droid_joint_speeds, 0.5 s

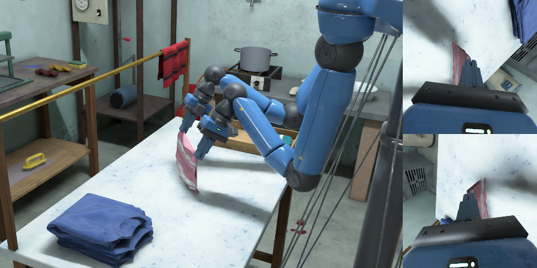R joints -18 20 101 9 -94 -107, 592 -14 140, 37 29 -88, -70 -54 -47, 2. L joints -23 1 126 -26 -111 -42, 457 158 140, 37 29 -88, 69 55 47, 2. Torso joints 670. Base. Camera -28 1345 759, 35 -85 -39, -92 -39 5

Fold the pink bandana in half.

[0.07, -0.24, 0.19, 0.03, 0.03, -0.07, 1.00, -0.23, -0.15, 0.01, -0.05, 0.04, 0.25, 1.00, 0.000, 0.000, 0.000, 0.000]
